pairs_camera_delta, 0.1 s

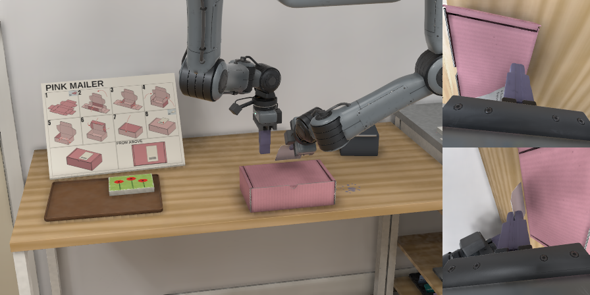R 202 -7 1843, -11 23 97, 11 97 -22, 0. L 123 4 1900, 2 93 37, -15 -37 92, 0. Base. Camera 1585, -2 -93 -37

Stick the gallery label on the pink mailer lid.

R: position x=+3 y=+19 z=+2 rotation rx=+0.0 ry=+0.5 rz=+0.1 grip=-1 | L: position x=+8 y=+0 z=+2 grip=+1
